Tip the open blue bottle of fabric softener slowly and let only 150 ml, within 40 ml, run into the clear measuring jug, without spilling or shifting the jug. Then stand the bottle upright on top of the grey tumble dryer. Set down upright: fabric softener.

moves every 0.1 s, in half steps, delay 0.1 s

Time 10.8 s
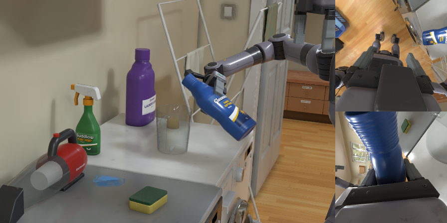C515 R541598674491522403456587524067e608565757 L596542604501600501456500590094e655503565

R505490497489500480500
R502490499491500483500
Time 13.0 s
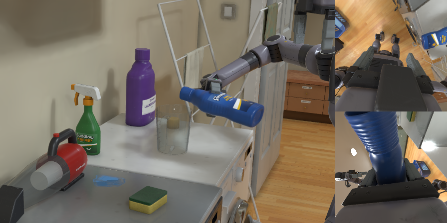C515 R543599674496506400489599506067e605566755 L596542604501600501456500590094e655503565

hold
hold
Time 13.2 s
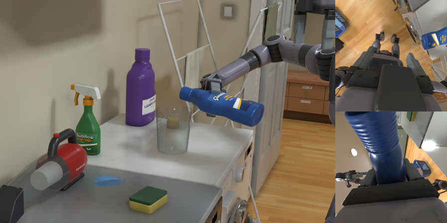C515 R543599674496506400489599506067e605566755 L596542604501600501456500590094e655503565

hold
hold
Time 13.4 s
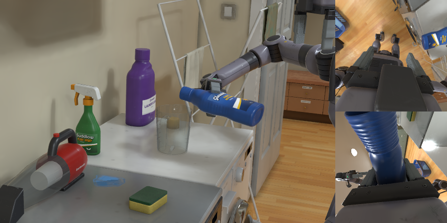C515 R543599674496506400489599506067e605566755 L596542604501600501456500590094e655503565

R502496499
hold
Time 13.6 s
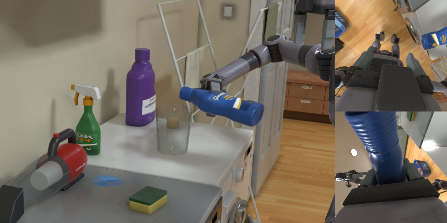C515 R543599674496506400489599506067e605566755 L596542604501600501456500590094e655503565

hold
R500496500
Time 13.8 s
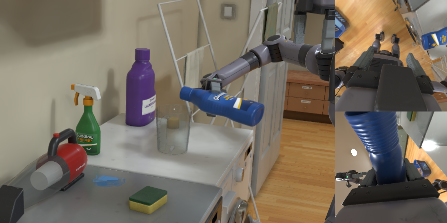C515 R543598674496506400489599506067e605566755 L596542604501600501456500590094e655503565

hold
hold
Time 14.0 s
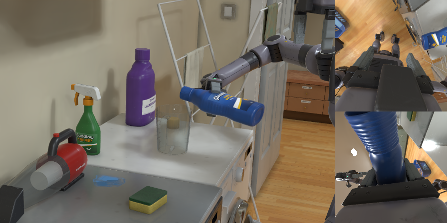C515 R543598674496506400489599506067e605566755 L596542604501600501456500590094e655503565

hold
R500496500497500497500
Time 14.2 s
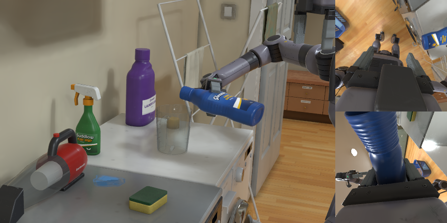C515 R543598674496506400489599506067e605566755 L596542604501600501456500590094e655503565

hold
R500496500497500495500
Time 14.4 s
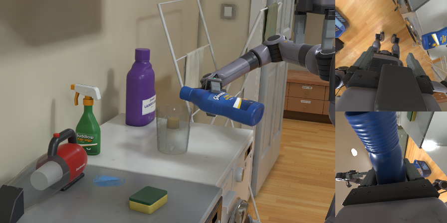C515 R543598674496505400490599505067e605566755 L596542604501600501456500590094e655503565

R500494500497500495500
R500494500497500495500
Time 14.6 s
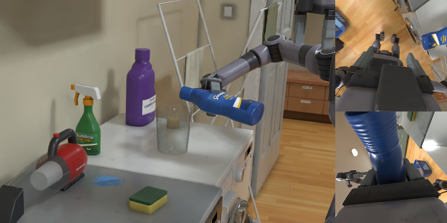C515 R543598674496505400491599505067e605566755 L596542604501600501456500590094e655503565

R502494501497500495500
R502494499497500495500
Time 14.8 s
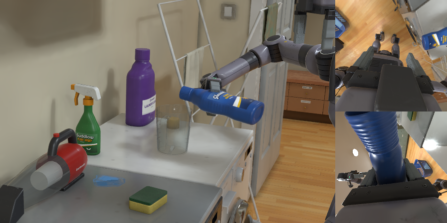C515 R542598674497505400492600505067e605566755 L596542604501600501456500590094e655503565

R501494498
R500494500497500497500
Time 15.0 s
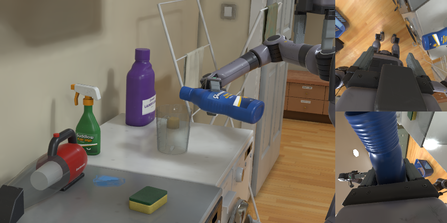C515 R543597674497504400493600504067e605566755 L596542604501600501456500590094e655503565

R500494500495500494500
hold
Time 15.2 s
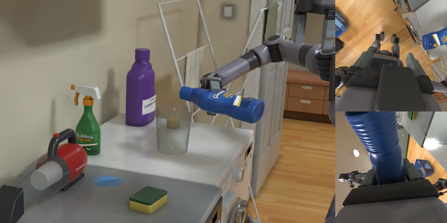C515 R543597674497503400493600504067e605566755 L596542604501600501456500590094e655503565

R500498500499500498500
hold
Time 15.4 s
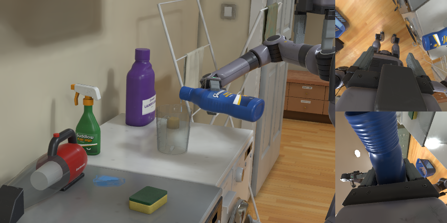C515 R543597674497503400494600503067e605566755 L596542604501600501456500590094e655503565

hold
hold
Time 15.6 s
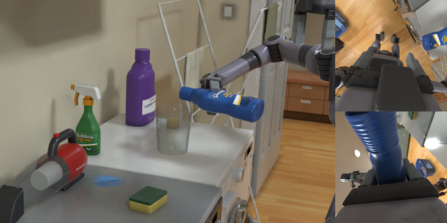C515 R542597674497503400494600503067e605566755 L596542604501600501456500590094e655503565

hold
R502494501497500497500
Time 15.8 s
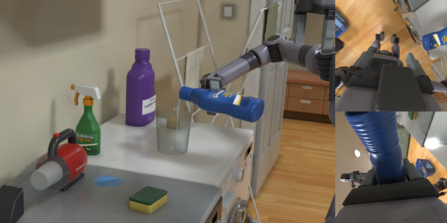C515 R542597674497503400494600503067e605566755 L596542604501600501456500590094e655503565

R500492500497500495500
R500494500497500495500
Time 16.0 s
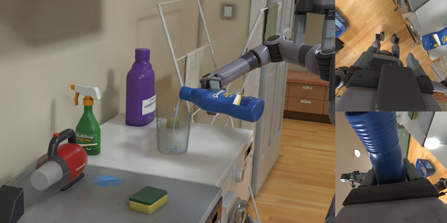C515 R543597674497503400495600503067e605566755 L596542604501600501456500590094e655503565

R500494500
R500494500497500497500
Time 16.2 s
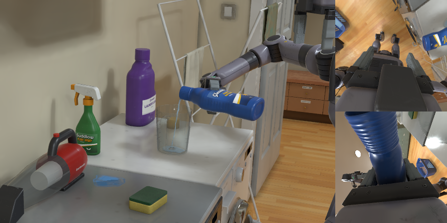C515 R542596674497503400496600503067e605566755 L596542604501600501456500590094e655503565

R500492500497500495500
R501494498497500495500
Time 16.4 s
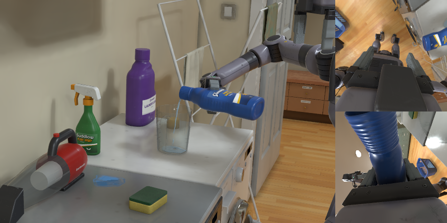C515 R542596674497502400496600502067e605566755 L596542604501600501456500590094e655503565

R502494501497500497500
R500494500497500497500
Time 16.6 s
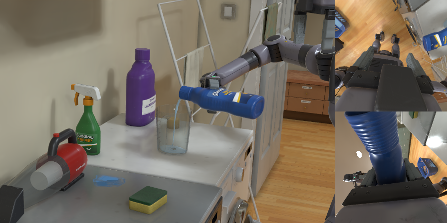C515 R542596674497502400498600502067e605566755 L596542604501600501456500590094e655503565

R500494500
hold
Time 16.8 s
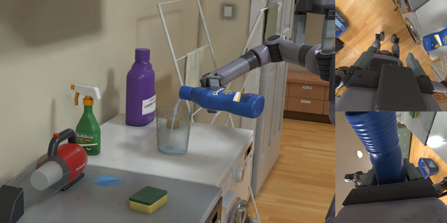C515 R542595674497501400498600501067e605566755 L596542604501600501456500590094e655503565

hold
hold
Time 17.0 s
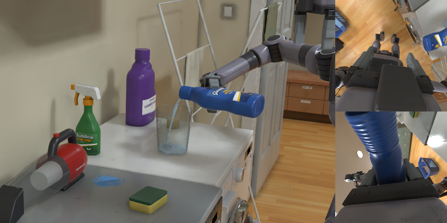C515 R542595674497501400498600501067e605566755 L596542604501600501456500590094e655503565

hold
hold
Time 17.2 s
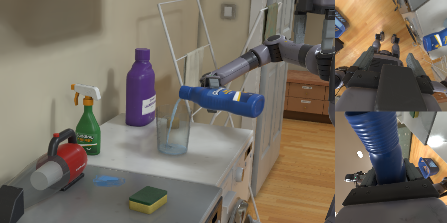C515 R542595674497501400498600501067e605566755 L596542604501600501456500590094e655503565

hold
hold
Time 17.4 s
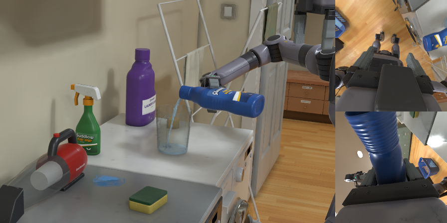C515 R542595674497501400498600501067e605566755 L596542604501600501456500590094e655503565

hold
hold
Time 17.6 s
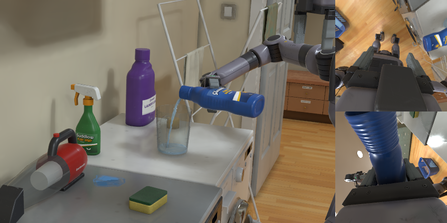C515 R542595674497501400498600501067e605566755 L596542604501600501456500590094e655503565

hold
hold
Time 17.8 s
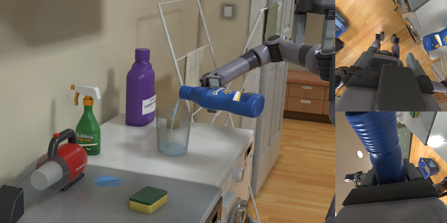C515 R542595674497501400498600501067e605566755 L596542604501600501456500590094e655503565

hold
hold
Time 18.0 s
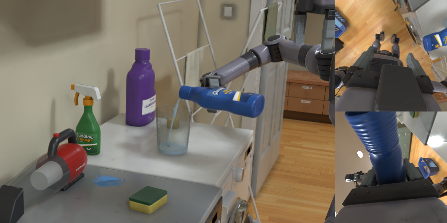C515 R542595674497501400498600501067e605566755 L596542604501600501456500590094e655503565

hold
hold
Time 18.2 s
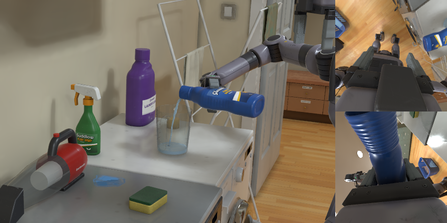C515 R542595674497501400498600501067e605566755 L596542604501600501456500590094e655503565

hold
hold
